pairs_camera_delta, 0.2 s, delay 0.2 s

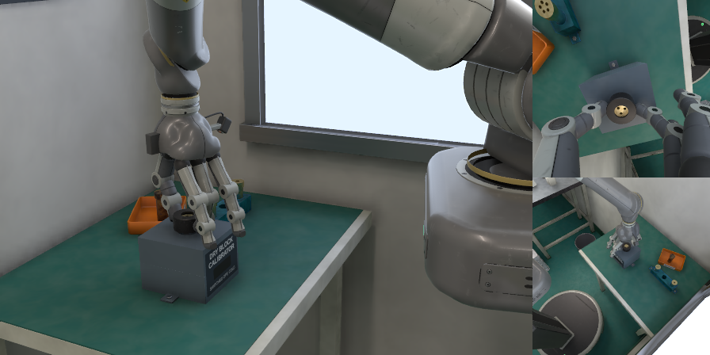R -132 62 1035, 1 94 34, 70 23 -68, 42, tips 0 -34 176, 30 95 176, 0 32 178, -30 95 176. Camera 1377, -2 -94 -33

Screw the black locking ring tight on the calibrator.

position x=+1 y=+0 z=-1 rotation rx=+0.2 ry=+12.9 rz=+4.6 grip=+8 thumb thumb_x=+0 thumb_y=-5 thumb_z=+0 index index_x=+0 index_y=+0 index_z=+0 middle middle_x=+0 middle_y=+4 middle_z=+0 ring ring_x=+0 ring_y=+0 ring_z=+0
